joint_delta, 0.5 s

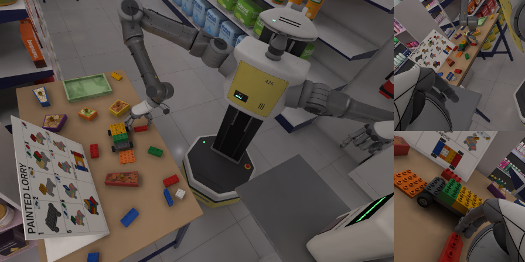R joints 85 90 -114 138 -144 74 -57, 413 -408 24, 3 -2 -100, 76 -65 3, 72, tips 11 7 134, 26 95 135, 5 95 134, -11 44 72. L joints -35 86 88 131 145 -94 -16, 269 399 378, 0 0 -100, -42 91 0, 55, tips 11 -2 134, 16 -100 136, 7 -47 80, -11 -44 71. Torso joints 614. Base. Camera 923 55 867, -60 -20 -77, -49 86 16

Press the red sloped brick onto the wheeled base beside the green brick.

R497499497486510475487492t501505500i500494500m502495501r500499500 L500503500498500501501499t500499500m500500500r500500499 T499 B500500500
